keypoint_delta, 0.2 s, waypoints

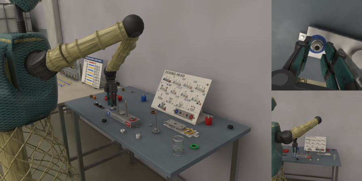R -188 585 1585, 0 100 -1, 60 -1 -80, 30. Base. Camera 668, -1 30 95, 100 4 0

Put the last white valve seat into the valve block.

R501454498496500506506500493 B500500500
